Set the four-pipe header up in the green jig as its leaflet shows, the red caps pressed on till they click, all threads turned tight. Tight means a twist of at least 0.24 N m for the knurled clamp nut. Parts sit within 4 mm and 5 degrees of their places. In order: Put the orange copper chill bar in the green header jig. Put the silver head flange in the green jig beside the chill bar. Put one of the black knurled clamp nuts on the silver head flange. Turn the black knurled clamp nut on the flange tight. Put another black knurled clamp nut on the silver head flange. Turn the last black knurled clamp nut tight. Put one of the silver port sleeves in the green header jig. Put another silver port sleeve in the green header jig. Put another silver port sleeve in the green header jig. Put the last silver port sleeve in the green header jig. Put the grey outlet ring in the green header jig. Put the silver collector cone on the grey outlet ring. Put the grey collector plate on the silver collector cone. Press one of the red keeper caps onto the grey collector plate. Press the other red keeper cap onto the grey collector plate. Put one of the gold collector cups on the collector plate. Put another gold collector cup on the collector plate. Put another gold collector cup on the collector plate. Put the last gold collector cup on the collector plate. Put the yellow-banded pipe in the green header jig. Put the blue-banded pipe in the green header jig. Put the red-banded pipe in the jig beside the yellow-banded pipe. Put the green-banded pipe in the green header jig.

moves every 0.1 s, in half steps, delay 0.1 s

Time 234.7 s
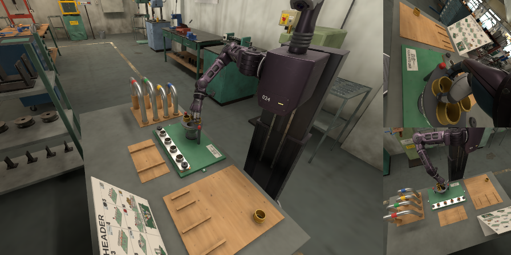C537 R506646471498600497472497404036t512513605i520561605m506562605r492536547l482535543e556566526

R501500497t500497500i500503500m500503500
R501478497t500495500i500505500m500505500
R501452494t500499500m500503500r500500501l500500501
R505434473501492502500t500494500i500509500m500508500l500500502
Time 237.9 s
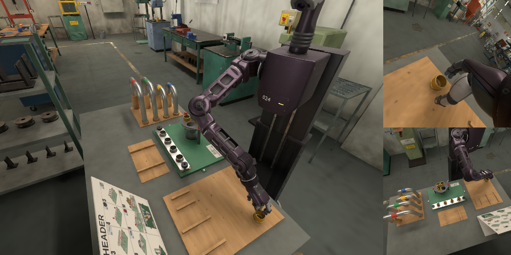C537 R564666344501600500568500427055t512506605i520573605m506572605r492533555l482533550e508592405

hold
hold
hold
R503500501
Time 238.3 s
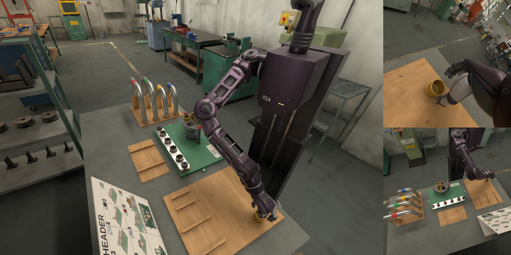C537 R565667342500600499569499428055t512506605i520573605m506572605r492533555l482533550e510592402

R503504501
R504520502501500502500
R503536505t500504500i500495500m500495500
R502540503
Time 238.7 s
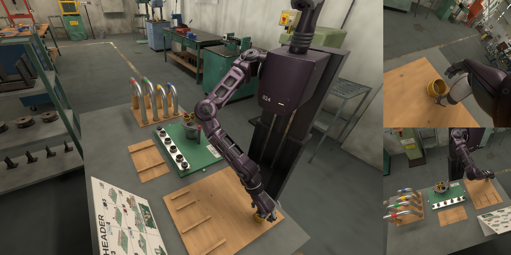C537 R566670342500600500569500428053t512506605i520572605m506572605r492533555l482533550e512594402

R501530502i500495500m500495500
R502518499t500503500i500495500m500495500
R503510501t500504500i500495500m500495500
Ri500495500m500495500
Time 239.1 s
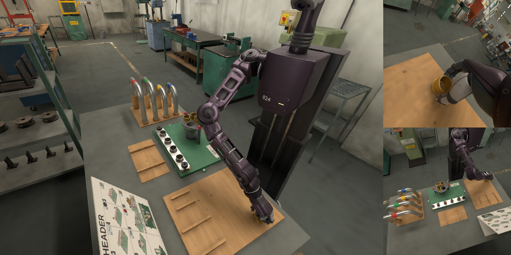C537 R566675342500600500569500428042t512511605i520565605m506565605r492533555l482533550e513596402

Rt500504500i500495500m500501500
Rt500504500i500495500
Rt500501500i500499500m500499500
Rt501505499i500497499m499495499l500500499
